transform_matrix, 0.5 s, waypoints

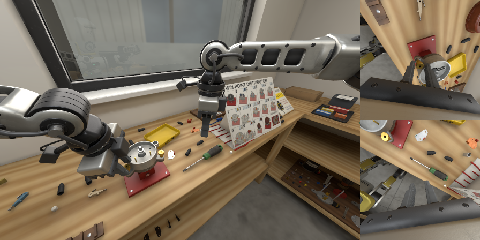R 400 -200 187, 0 0 -100, 85 -53 0, 25. L 387 50 128, 24 -20 -95, 94 -20 28, 25. Base. Head -18 31. Camera 126 -28 413, 82 -26 -51, -31 -95 0
right matrix: 0.535 0.845 -0.004 0.400 0.845 -0.535 -0.002 -0.200 -0.003 -0.003 -1.000 0.187; gripper: 0.025
left matrix: 0.248 0.939 0.237 0.387 0.958 -0.203 -0.201 0.050 -0.141 0.277 -0.951 0.128; gripper: 0.025
base: 0.000 0.000 0.000
head: -0.311 0.540

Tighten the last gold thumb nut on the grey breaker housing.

right matrix: 0.535 0.845 -0.004 0.400 0.845 -0.535 -0.001 -0.199 -0.003 -0.002 -1.000 0.188
left matrix: 0.238 0.943 0.234 0.388 0.960 -0.192 -0.203 0.050 -0.146 0.273 -0.951 0.127; gripper: 0.016
